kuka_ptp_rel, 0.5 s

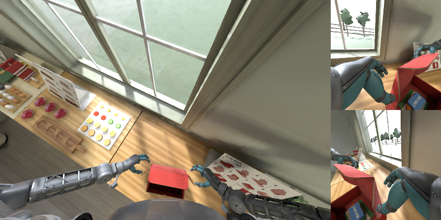R joints -18 78 -76 121 72 33 0, 84 -178 201, -10 67 -74, 97 23 8, 61, tips 15 9 125, 24 85 126, 7 84 125, -10 40 66. L joints 11 74 -89 122 54 9 19, 140 131 200, -31 -58 -75, -84 54 -8, 60, tips 15 -9 125, 24 -84 125, 6 -84 125, -10 -40 66. Torso joints 675. Base. Head 0 69. Camera 216 0 964, 36 0 -93, 0 -100 0

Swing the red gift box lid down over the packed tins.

R: PTP_REL {A1 -0.91, A2 -2.33, A3 0.15, A4 -0.06, A5 0.94, A6 0.93, A7 -4.46}
R: GRIP(60.6)
L: PTP_REL {A1 -5.93, A2 -1.74, A3 4.18, A4 -0.25, A5 2.83, A6 1.36, A7 -6.59}
L: GRIP(60.9)
